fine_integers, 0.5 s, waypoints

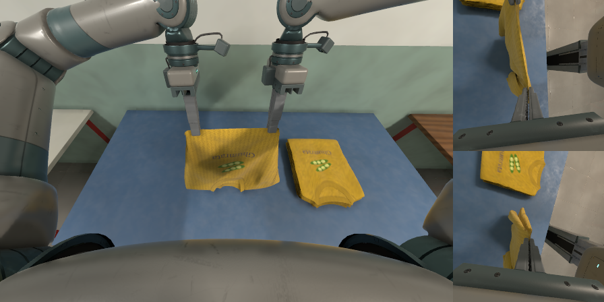R 428 -131 389, -27 -1 -96, -96 -5 27, 2. L 416 87 391, -28 -2 -96, -96 -6 28, 4. Base. Head 0 56. Camera 127 0 715, 56 0 -83, 0 -100 0
42772,-13137,38885,21281,-20124,-2844,229,41601,8741,39067,21264,-20014,-2848,410,0,0,0,8,9775

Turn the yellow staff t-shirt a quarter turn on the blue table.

41436,-13344,39806,20713,-20756,-2967,40,41635,8564,39930,20674,-20685,-2958,87,-1,-6,3,27,9776
